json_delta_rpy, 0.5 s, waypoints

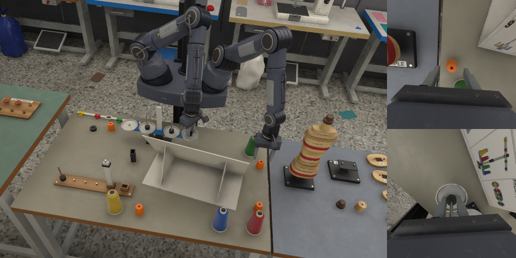R 322 81 88, 0 0 -100, 85 -53 0, 23. L 396 433 69, 13 0 -99, 0 -100 0, 60. Base. Camera 1326 177 1099, -71 -6 -70, -14 99 6

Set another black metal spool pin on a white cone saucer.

{"right": {"position": {"x": 0.3, "y": 0.4, "z": -0.6}, "rotation": {"roll": -0.1, "pitch": 0.1, "yaw": -5.2}, "grip": 0.32}, "left": {"position": {"x": 0.1, "y": -0.2, "z": -0.1}}, "base": {"forward": 0.2, "left": 0.3, "turn_left": 0.0}}
